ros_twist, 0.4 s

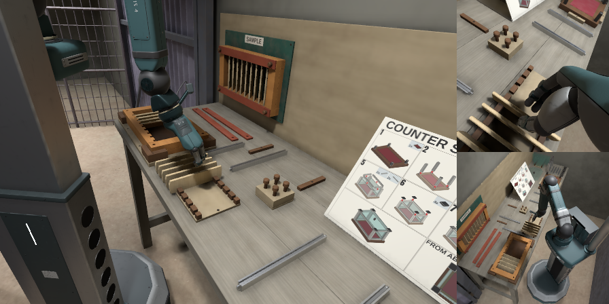R 15 -432 95, 43 -4 -90, -70 -64 -31, 18, tips 15 31 124, 21 63 125, 4 63 125. Base. Camera -636 -565 482, 87 5 -49, 8 -100 3

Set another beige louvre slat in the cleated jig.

twist: {linear: {x: -0.011, y: -0.007, z: -0.005}, angular: {x: 0.00, y: 0.01, z: 0.01}}
gripper: {position: 0.018}
thumb: {thumb_x: 0.000, thumb_y: 0.000, thumb_z: 0.000}
index: {index_x: 0.000, index_y: 0.000, index_z: 0.000}
middle: {middle_x: 0.000, middle_y: 0.000, middle_z: 0.000}
cmd_vel: {linear: {x: 0.000, y: 0.000}, angular: {z: 0.000}}
